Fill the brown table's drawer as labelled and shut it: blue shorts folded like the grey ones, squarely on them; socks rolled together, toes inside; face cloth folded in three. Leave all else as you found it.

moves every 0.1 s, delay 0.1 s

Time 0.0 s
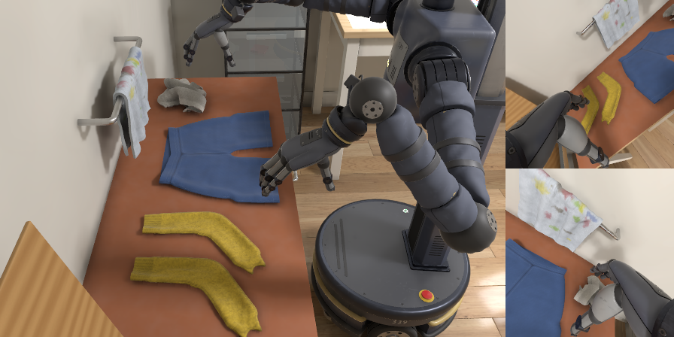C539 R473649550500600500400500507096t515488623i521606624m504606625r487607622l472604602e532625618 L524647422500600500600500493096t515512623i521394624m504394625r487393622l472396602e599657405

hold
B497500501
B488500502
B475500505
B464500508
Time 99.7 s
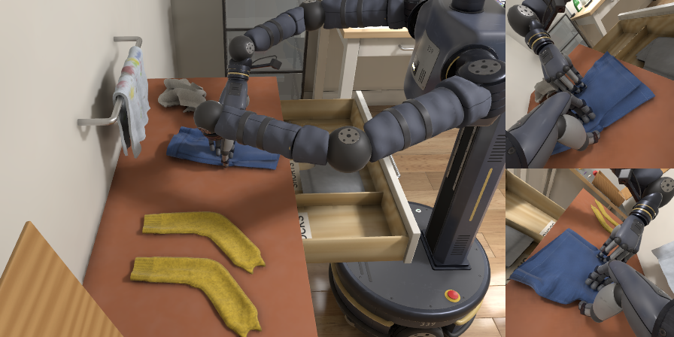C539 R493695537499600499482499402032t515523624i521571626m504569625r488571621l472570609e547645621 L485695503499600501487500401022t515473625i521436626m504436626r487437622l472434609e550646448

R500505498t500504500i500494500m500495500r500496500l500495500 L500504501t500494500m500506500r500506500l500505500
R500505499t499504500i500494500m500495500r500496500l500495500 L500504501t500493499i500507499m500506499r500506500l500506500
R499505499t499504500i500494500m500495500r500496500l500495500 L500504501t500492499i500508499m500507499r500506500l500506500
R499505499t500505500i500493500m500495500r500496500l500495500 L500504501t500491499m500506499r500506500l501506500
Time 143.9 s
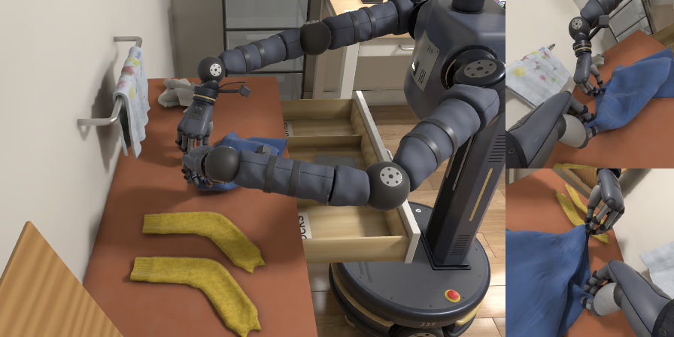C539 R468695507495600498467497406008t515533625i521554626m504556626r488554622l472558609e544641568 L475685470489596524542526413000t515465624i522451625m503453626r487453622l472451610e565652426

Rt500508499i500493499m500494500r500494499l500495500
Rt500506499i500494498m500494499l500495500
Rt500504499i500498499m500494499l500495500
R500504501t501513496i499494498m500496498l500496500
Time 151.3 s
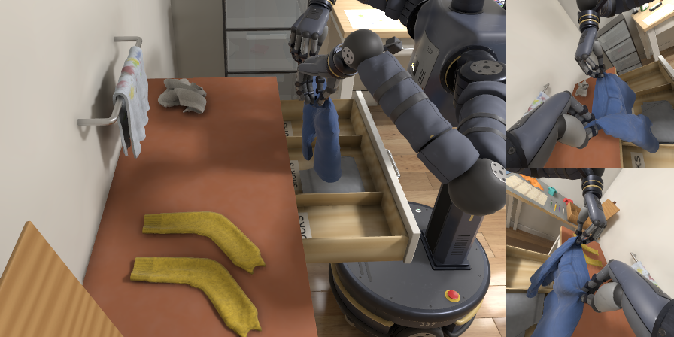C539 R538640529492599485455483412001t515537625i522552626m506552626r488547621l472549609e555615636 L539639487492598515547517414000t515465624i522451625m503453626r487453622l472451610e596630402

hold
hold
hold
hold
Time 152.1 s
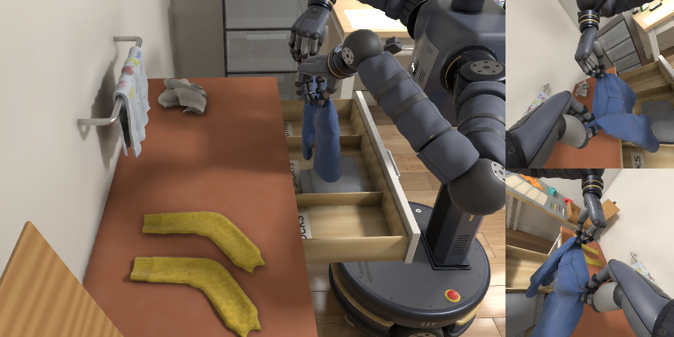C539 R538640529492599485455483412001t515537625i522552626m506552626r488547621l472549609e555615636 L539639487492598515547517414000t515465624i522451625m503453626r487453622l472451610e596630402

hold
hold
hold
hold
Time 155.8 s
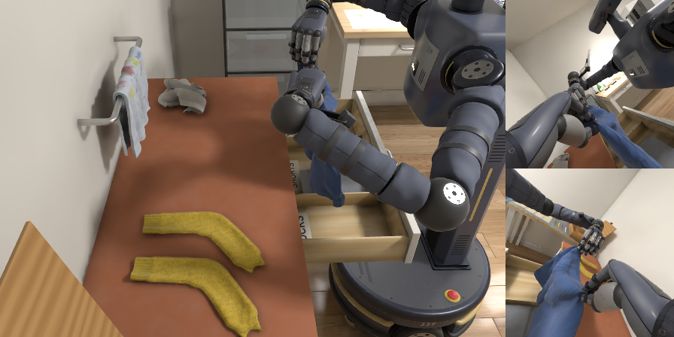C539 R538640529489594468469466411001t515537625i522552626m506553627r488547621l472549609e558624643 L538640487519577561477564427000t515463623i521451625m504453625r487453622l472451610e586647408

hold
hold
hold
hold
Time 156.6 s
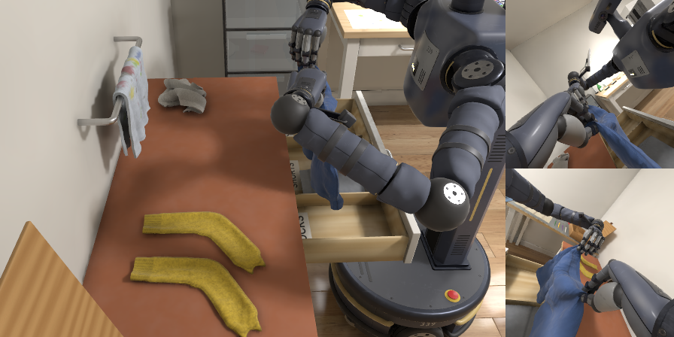C539 R538640529489594468469466411001t515537625i522552626m506553627r488547621l472549609e558624643 L538640487519577561477564427000t515463623i521451625m504453625r487453622l472451610e586646408

hold
hold
hold
hold
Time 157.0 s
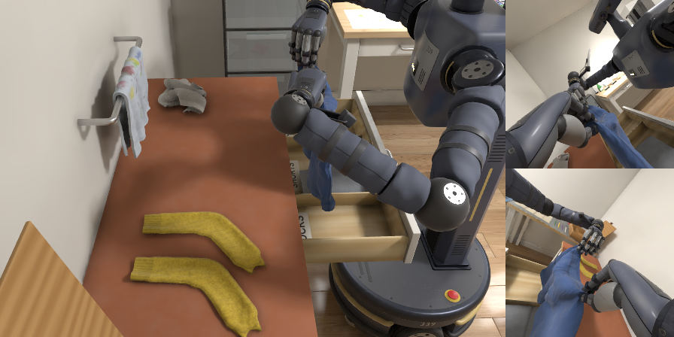C539 R538640529489594468469466411001t515537625i522552626m506553627r488547621l472549609e558624643 L538640487519577561477564427000t515463623i521451625m504453625r487453622l472451610e586646408

hold
hold
hold
hold
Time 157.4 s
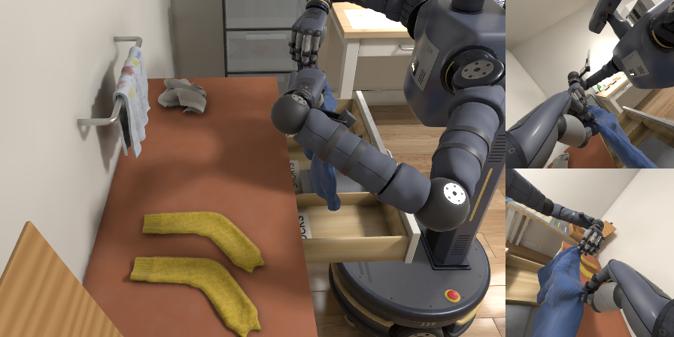C539 R538640529489594468469466411001t515537625i522552626m506553627r488547621l472549609e558624643 L538640487519577561477564427000t515463623i521451625m504453625r487453622l472451610e586647408

hold
hold
hold
hold
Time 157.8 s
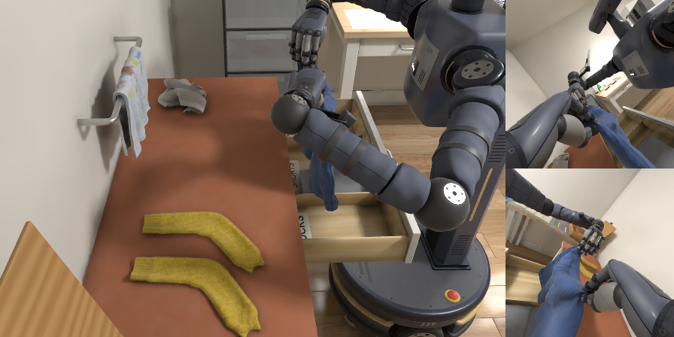C539 R538640529489594468469466411001t515537625i522552626m506553627r488547621l472549609e558624643 L538640487519577561477564427000t515463623i521451625m504453625r487453622l472451610e586647408

hold
hold
hold
hold
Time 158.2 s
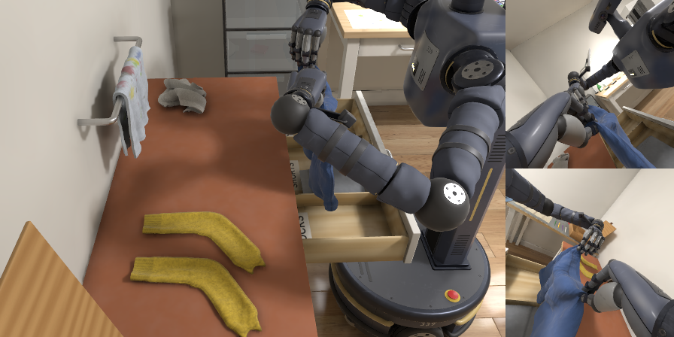C539 R538640529489594468469466411001t515537625i522552626m506553627r488547621l472549609e558624643 L538640487519577561477564427000t515463623i521451625m504453625r487453622l472451610e586647408

hold
hold
hold
hold
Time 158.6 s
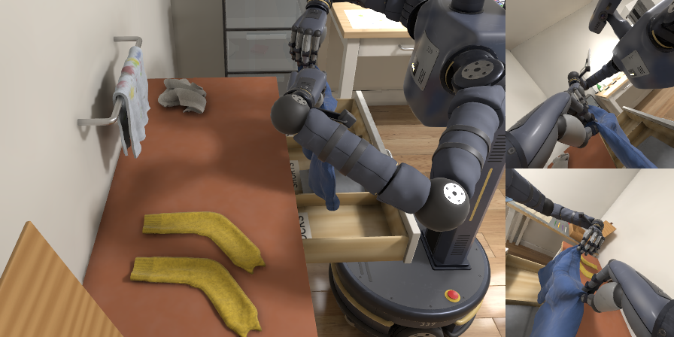C539 R538640529489594468469466411001t515537625i522552626m506553627r488547621l472549609e558624643 L538640487519577561477564427000t515463623i521451625m504453625r487453622l472451610e586647408

hold
hold
hold
hold
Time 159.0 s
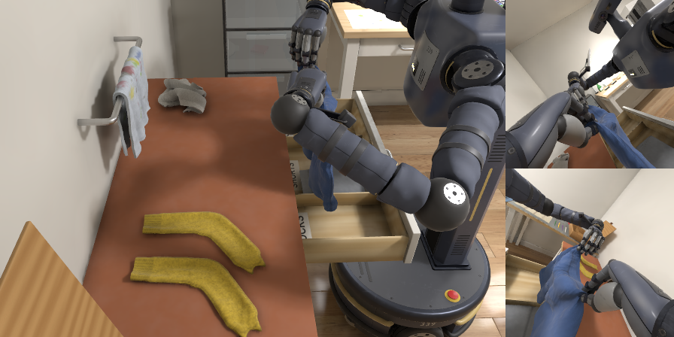C539 R538640529489594468469466411001t515537625i522552626m506553627r488547621l472549609e558624643 L538640487519577561477564427000t515463623i521451625m504453625r487453622l472451610e586647408

hold
hold
hold
R498502500 L498502501
R495506500 L496506501500499500500
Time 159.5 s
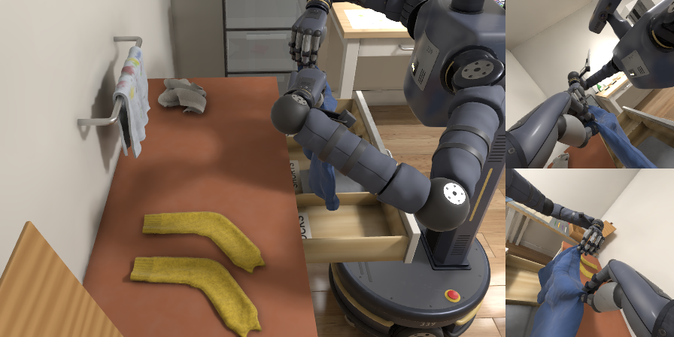C539 R538640529489594468469466411001t515537625i522552626m506553627r488547621l472549609e558624643 L538640487519577561477564427000t515463623i521451625m504453625r487453622l472451610e586647408

R491512500e501504501 L492512500e499501501
R488516500 L488516500500499500500
R486517501 L486517500500499500500
R485518501 L485518500500498500500
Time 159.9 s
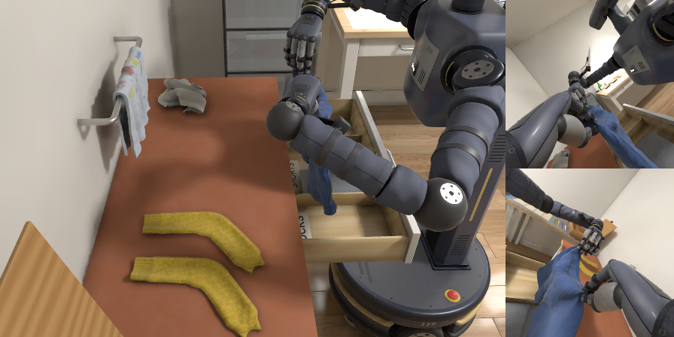C539 R535645529489594468469466411001t515537625i522552626m506553627r488547621l472549609e558626643 L535645487518577561478564426000t515463623i521451625m504453625r487453622l472451610e585647409

R484518500 L485518500
R485518500 L485518500500498500500
R484517500 L484518500500498500500
R484517500 L484517500500498500500
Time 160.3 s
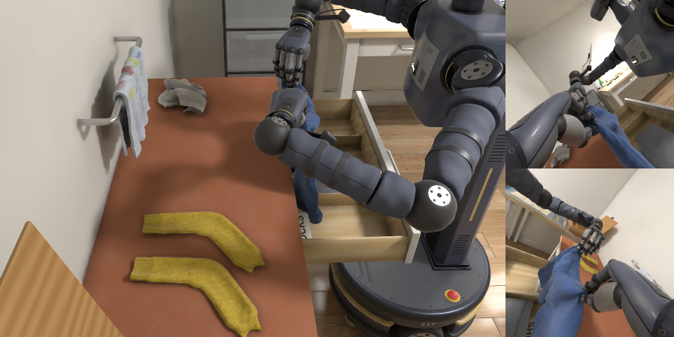C539 R527654529489594468469466411001t515537625i522552626m506553627r488547621l472549609e558632642 L527654487517577562480564426000t515463623i521451625m504453625r487453622l472451610e581652413

R484517500500501500500 L484517501500497500500
R483517500 L483517500500497500500
R482517500500501501500 L483516500500497500500e492503507
R482516500 L483516500499497500500e492502507
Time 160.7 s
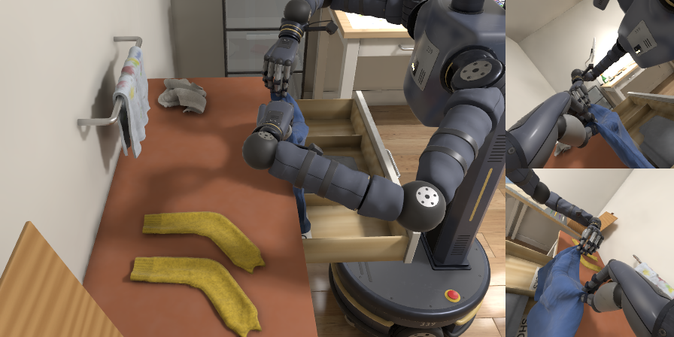C539 R521661529489594468468466412001t515537625i522552626m506553627r488547621l472549609e557635641 L521661487515576563483565426000t515463623i521451625m504453625r487453622l472451610e579654415

R482515500500501500500 L482515500499497501500e491503508
R482515501 L482515500500497501500e491504509
R481514500500501500500 L481514500500497500500
R481513500 L481514500500497500500
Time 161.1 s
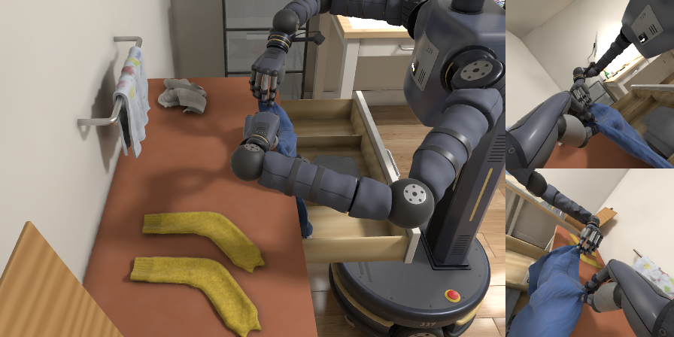C539 R512668529488594468467466412001t515537625i522552626m506553627r488547621l472549609e556639639 L513668486512577563486564425000t515463623i521450625m504453625r487453622l472451610e575656419

R480513500500502500500 L481512500499495500500
R480512500501503500500 L481511500497493500500
R480511500502503499500e494500491 L480511500496492500500
R479510500502503499500e493499489 L479511500497491501500
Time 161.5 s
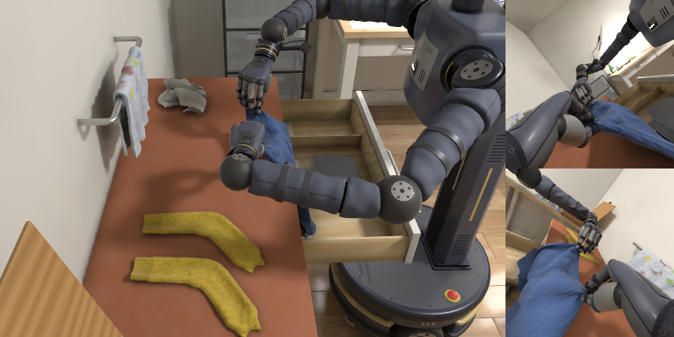C539 R503674529488594469464467413001t515537625i522552626m506553627r488547621l472549609e553642634 L503674486507578562493562422000t515463623i521450625m504453625r487453622l472451610e570657423

R477509499502503500500e493501488 L479510500497490501500
R477510500502503499500e493502487 L479509501497491500500
R478509500502503499500 L478509501497491500500
R478509500502503500500 L478508500497491500500
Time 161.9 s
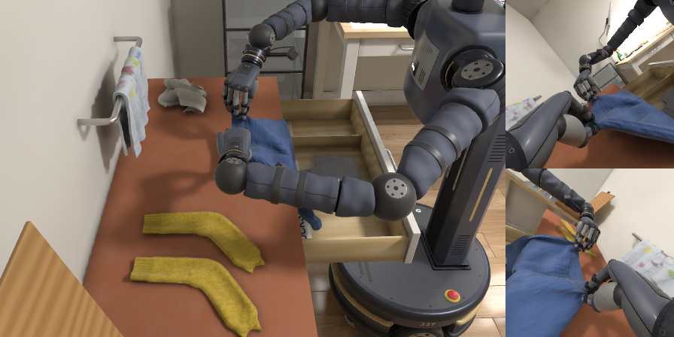C539 R494678528488595472460470413001t515537625i522552626m506553627r488547621l472549609e551642630 L495678486500580559502559420000t515463623i521450625m504453625r487453622l472451610e569657425

R478509500502502500500 L479508500496491500500
R478508499502502499500 L479508501496491500500
R478507500502503499500 L479507501496490500500
R479506500502503500500 L479506501495490499500
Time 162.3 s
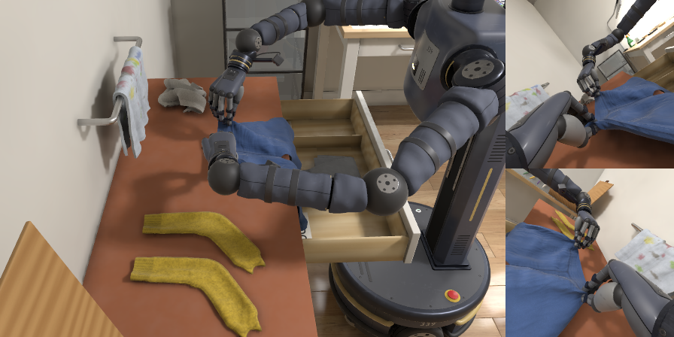C539 R484682528488596476457473414001t515537625i522552626m506553627r488547621l472549609e548644623 L485682486492583555513555418000t515463623i521450625m504453625r487453622l472451610e566657429

R480506500502503500500 L480506500494490498500e493492504
R480506500502503499500 L480506501493490498500
R479506500501503499500 L480506501493490498500
R479506500501503499500 L480505501494490498500
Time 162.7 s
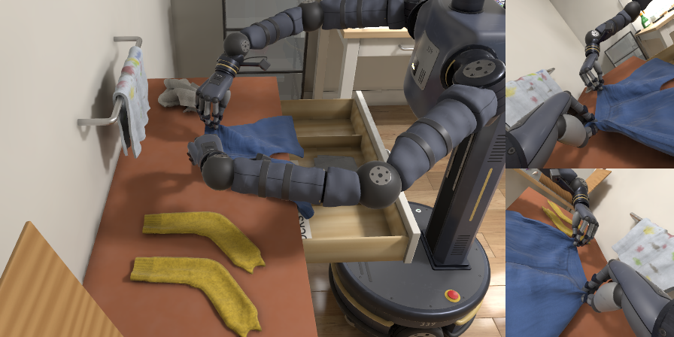C539 R475685528489597479453476415001t515537625i522552626m506553627r488547621l472549609e545644616 L476685486487588546527547416000t515463623i521450625m504453625r487453622l472451610e563654431

R480507500502503499500 L480505501494490498500
R480505499502503500500 L480505502493490497500
R480504499502503500500 L481504501493490497500
R480504500502503499500 L481504501493490498500
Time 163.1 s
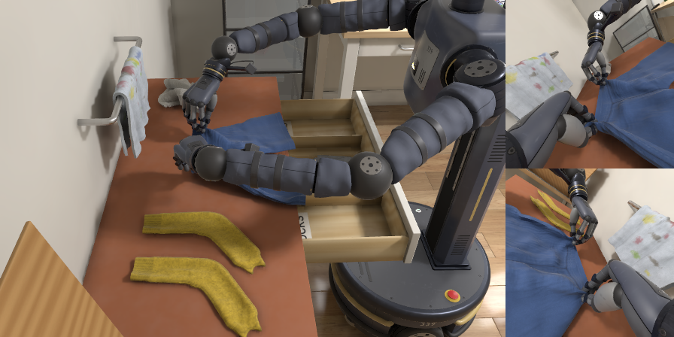C539 R466688528489598482449479417001t515537625i522552626m506553627r488547621l472549609e543645608 L467688486485593535541538417000t515463623i521450625m504453625r487453622l472451610e558652435

R481504500502503499500 L481504501494490498500
R483504500 L483503501494491498500
R487502500501502500500 L487502501495493498500
R492501500 L492501501497495499500
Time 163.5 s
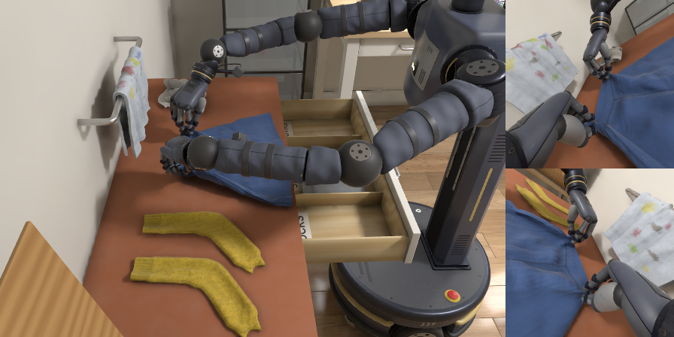C539 R458690528490598484446482418001t515537625i522552626m506553627r488547621l472549609e542644597 L459690486485596524554529421000t515462623i521450625m504453625r487453622l472451610e554648441

hold
hold
hold
hold
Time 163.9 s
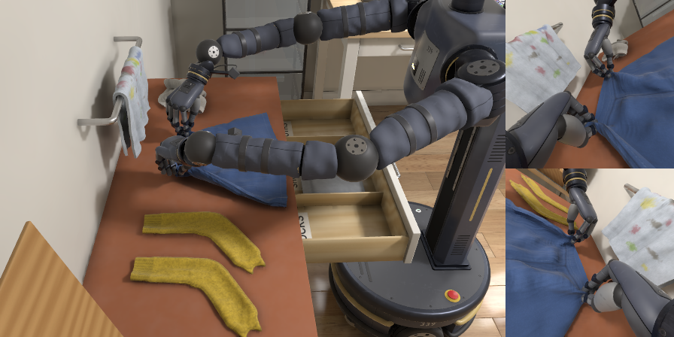C539 R456690528490598485445482419001t515537625i522552626m506553627r488547621l472549609e541644593 L456690486484597521558526423000t515462623i521450625m504453625r487453622l472451610e553647442

hold
R500501501501500499500t506545475i497475487 L500501500499501499500
R499503503502500499500t504532485i498486493m499494495r499507501l498506501 L500502500498501499500
R499503503502500499500t501505496i499506499m498511499r499517501l498517502 L499503500498501499500
R500504503t500484499i500519500m498518499r499526500l500524501 L499503500498502499500
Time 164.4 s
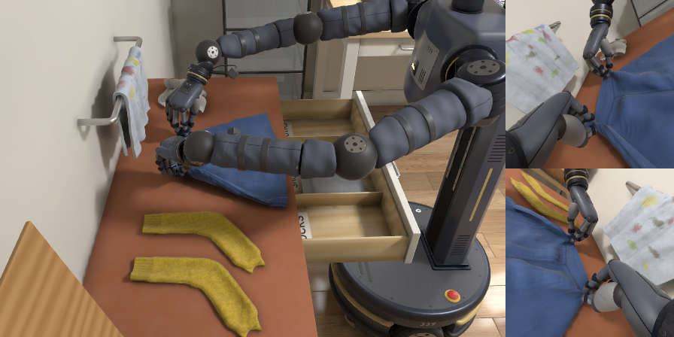C539 R456691529491599487445484418002t515538625i521555626m505556626r487554622l470555610e541643592 L456691486486597519557524422000t515462623i521450625m503453625r487453622l472451610e552647444

R500503503501500499500t500478500i500522499m499520499r500521500 L500502501498502498500
R500503504502500499500t500476500i500521498m500516499r501512499l502511499 L500502501498501499500
Rt500490500i500509499m500507500r501505499l501507499 L500501500498501499500
R500501500t500498500i500501500l501505499
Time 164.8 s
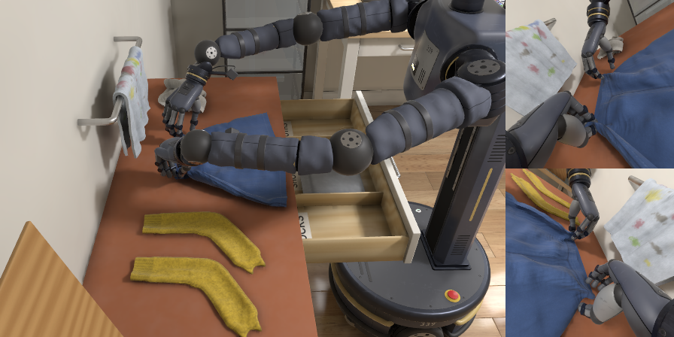C539 R456692530492599489445486418045t515517624i521577624m504577625r487574622l472575610e541643591 L456692486488598517556520420000t515462623i521450625m504453625r487453622l472451610e551646447

L500499501500500500500
Rm500499500
Rt500501500 L500500500
hold
L500500500
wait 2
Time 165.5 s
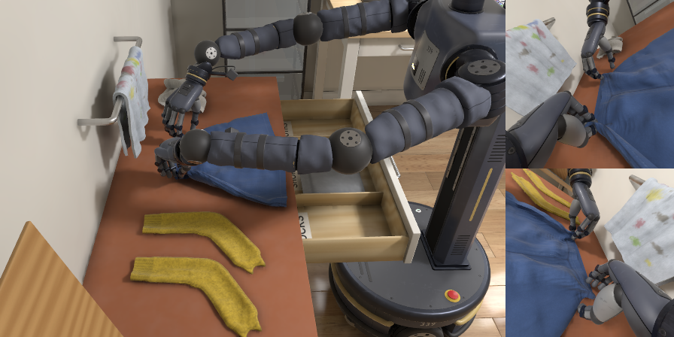C539 R456693530492599489445487418042t515518624i521575625m504576625r488576621l473578609e541643591 L456692486488598517556520420000t515462623i521450625m504453625r487453622l472451610e551646447

hold
R501492501t500503500i500499500m500499500r500499500l500499500
R502484502501500499500t500507499i500497499m500498499
R506474504502499498500t500503500i500499500m500499500e499483512
R511470503502498498500t500499500e498482516
